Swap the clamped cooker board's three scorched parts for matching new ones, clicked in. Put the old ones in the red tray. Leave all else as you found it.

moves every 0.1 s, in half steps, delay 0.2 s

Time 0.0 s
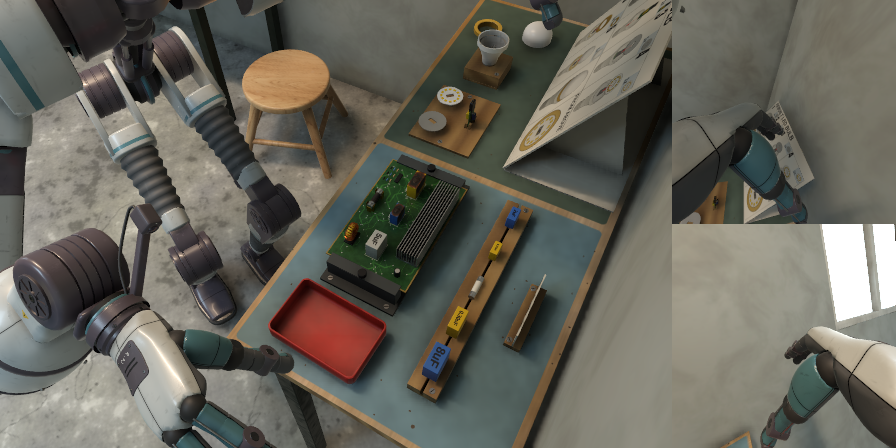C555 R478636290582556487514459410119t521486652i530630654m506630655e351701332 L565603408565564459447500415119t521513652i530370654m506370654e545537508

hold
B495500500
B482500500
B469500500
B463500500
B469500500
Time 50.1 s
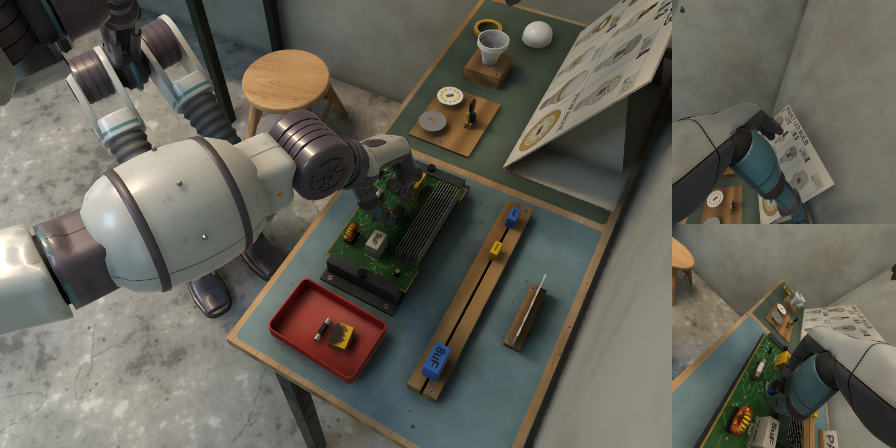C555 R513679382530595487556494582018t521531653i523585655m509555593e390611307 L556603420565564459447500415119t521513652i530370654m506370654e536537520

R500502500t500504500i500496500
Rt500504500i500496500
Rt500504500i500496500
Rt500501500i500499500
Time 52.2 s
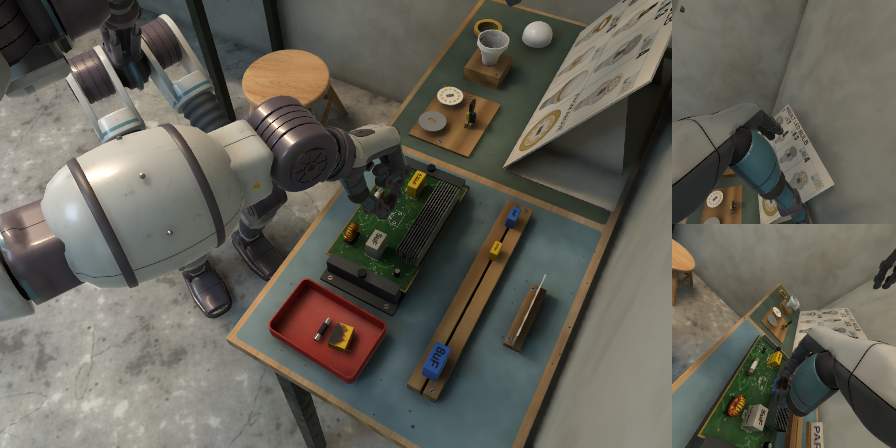C555 R506668375531594485556494582008t521538653i524578655m509555579e379605305 L556603421565564459447500415119t521513652i530370654m506370654e537537520

R427502423497502494500e386514500
R427502423495504493500
R431510425495504493500
R436522430496502496500e402524513
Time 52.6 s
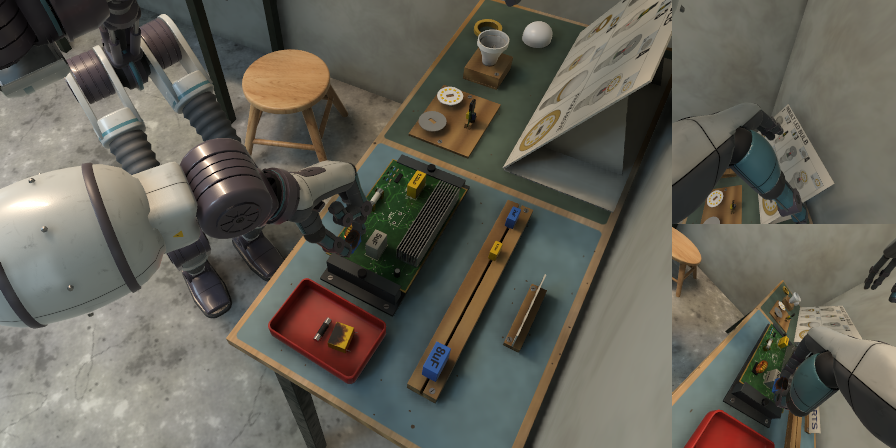C555 R491668358536591481558494581008t521538653i524578655m509555579e354608305 L556603420565564459446500416119t521513652i530370654m506370654e537537520

R449532443496502496500e428520516
R462540458496502498500e447522511
R472538471e465520509
R482530482498500500500e477516506
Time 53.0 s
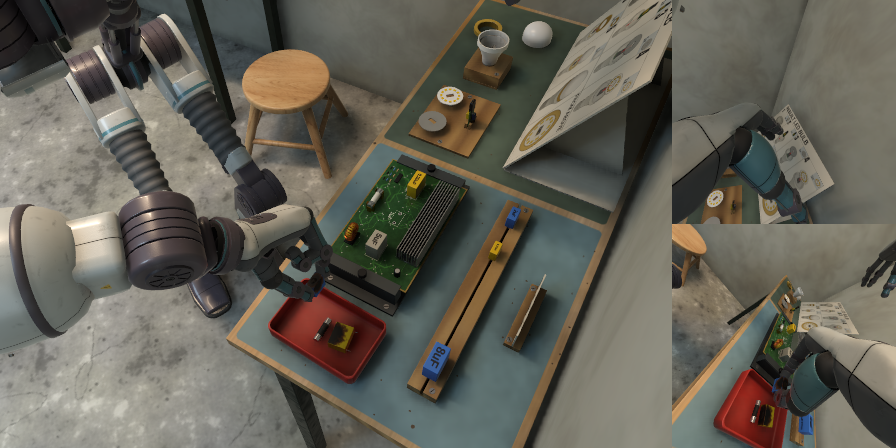C555 R479674345540589478559494581008t521538653i524578655m509555579e337614308 L556603420565564459447500416119t521513652i530370654m506370654e536537520

R493512489e490502503
hold
hold
hold
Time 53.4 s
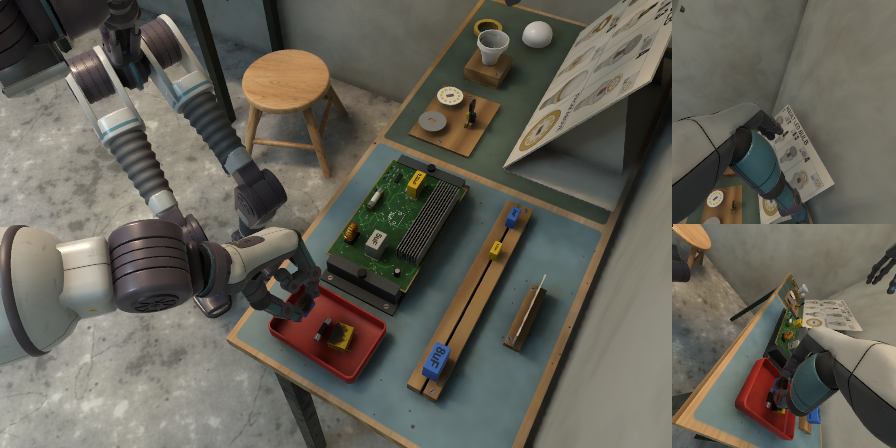C555 R477679342540589478559494581008t521538653i524578655m509555579e334616309 L556603420565564459447500415119t521513652i530370654m506370654e536537520

Rt504523493m500501499
hold
hold
R500510500
R500522500
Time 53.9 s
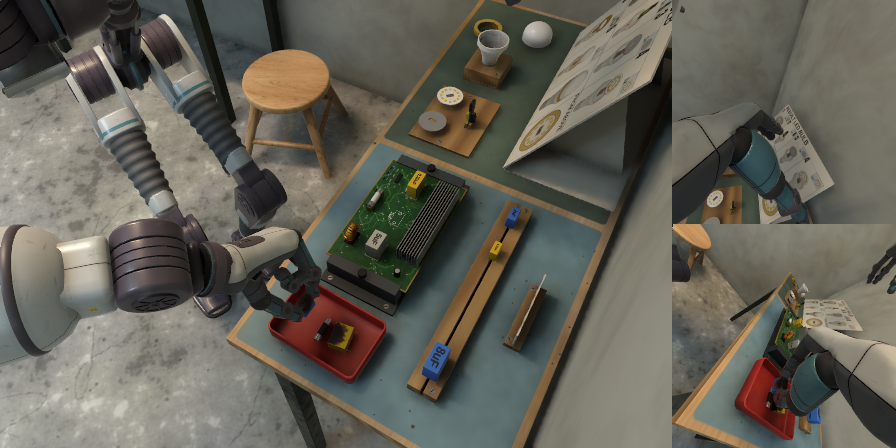C555 R477679342540589478559494581008t522538653i524578655m509556579e334616309 L556603420565564459447500415119t521513652i530370654m506370654e536537520

R500528502
R498528502
R498522500
R500514500t502517495i502483495
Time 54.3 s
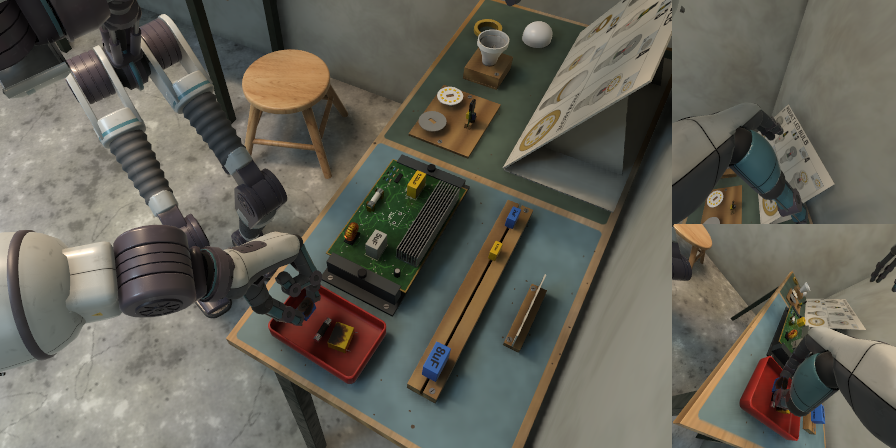C555 R477683343539589478559494581009t522538653i524578655m509556579e334619309 L556603420565564459447500415119t521513652i530370654m506370654e536537520

R500508500t501506499i501494499
R500506500t500499500i500501500
hold
Rt500499500
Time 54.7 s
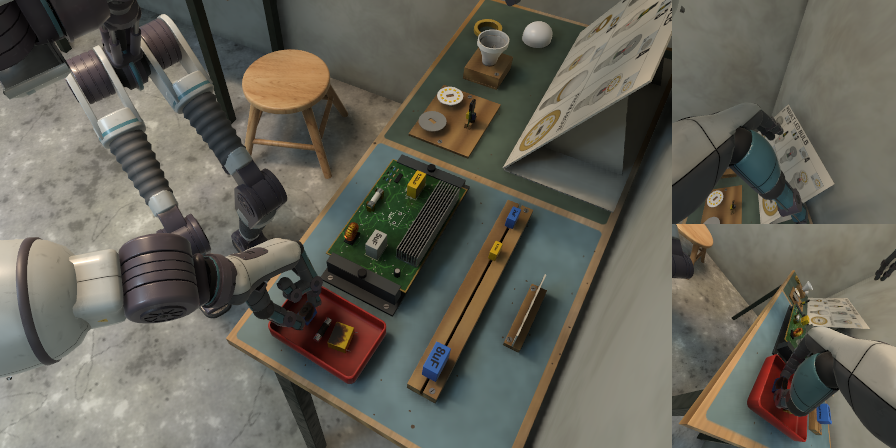C555 R477686342540589478559494581010t522538653i523579655m509556578e334620309 L556603420565564459447500415119t521513652i530370654m506370654e536537520

Ri500500499
Rt500498500i500502500
Rt500495500i499505500m500499504
Rt500495500i499505500m500498508
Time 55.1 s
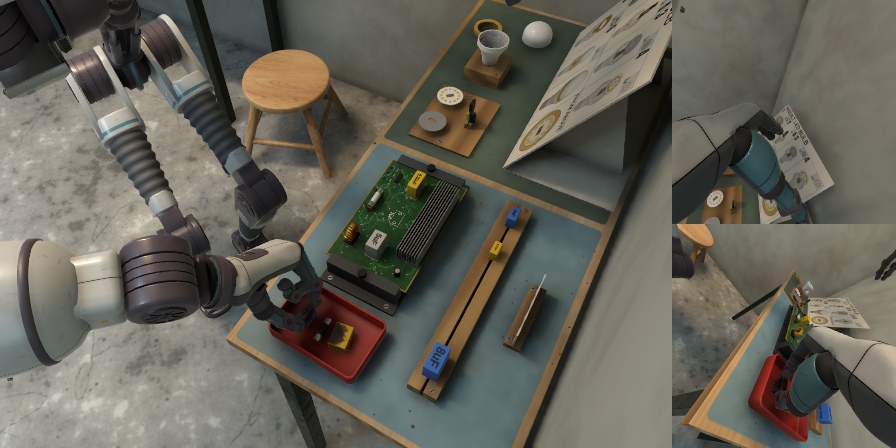C555 R477686342540589478559494581012t521536653i523581654m509556578e334620309 L556603420565564459447500415119t521513652i530370654m506370654e536537520

Rt500497500i499503500m500498509
Rm500499509
R500492500i500499500m500500506
R500474502m500500503e498484500
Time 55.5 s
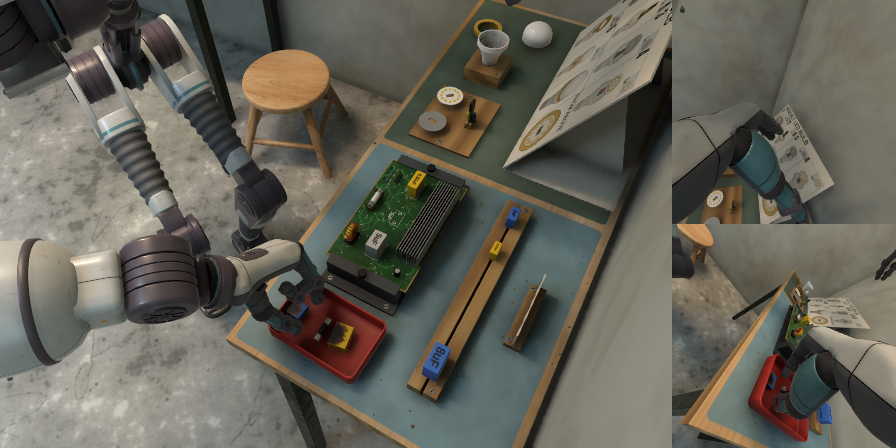C555 R477686342540589478559494581018t521531653i522586655m509554587e334620309 L556603420565564459447500415119t521513652i530370654m506370654e536537520

R506454503m500501503e502474498
R517436508e514470495
R533436515502500500500e533470491
R554458525
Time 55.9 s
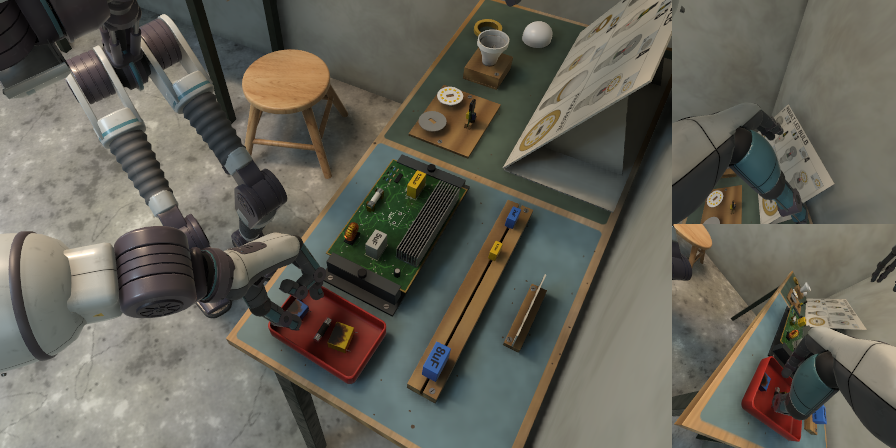C555 R477679343540589478559494581018t521531653i523585655m509554592e335615308 L556603420565564459447500415119t521513652i530370654m506370654e536537520

R573482533502498502500
R589494538e604488483
R596498543e612486488
R598498545500500502500e619488495
